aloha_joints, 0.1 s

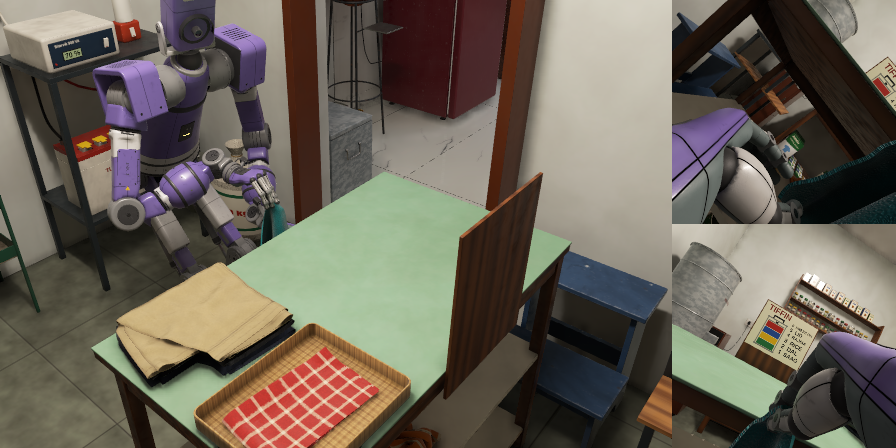R joints 42 27 -67 132 123 79 -106, 434 -21 839, 72 6 -69, 70 -7 71, 0, tips 17 40 125, 21 53 126, 3 48 126, -13 47 122. L joints 21 20 -46 80 60 44 46, 411 43 640, 67 -75 -4, -75 -67 1, 24, tips 16 -30 123, 21 -68 124, 4 -71 125, -12 -73 122. Torso joints 348. Base. Camera 1606 -1075 1766, -56 63 -54, 75 66 -2
[0.365, 0.351, -0.805, 1.391, 1.056, 0.775, 0.797, 0.25, 0.016, -0.030, 0.123, 0.021, -0.068, 0.124, 0.004, -0.071, 0.125, -0.012, -0.073, 0.122, 0.734, 0.469, -1.171, 2.305, 2.140, 1.371, -1.854, 0.00, 0.017, 0.040, 0.125, 0.021, 0.053, 0.126, 0.003, 0.048, 0.126, -0.013, 0.047, 0.122, 0.348, 0.000, 0.000, 0.000]

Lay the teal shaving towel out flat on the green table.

[0.403, 0.336, -0.827, 1.359, 1.038, 0.770, 0.829, 0.37, 0.015, -0.021, 0.124, 0.021, -0.072, 0.125, 0.004, -0.073, 0.125, -0.012, -0.073, 0.122, 0.734, 0.469, -1.171, 2.305, 2.140, 1.371, -1.854, 0.00, 0.017, 0.060, 0.118, 0.020, 0.040, 0.121, 0.004, 0.043, 0.123, -0.013, 0.047, 0.122, 0.348, 0.000, 0.000, 0.000]
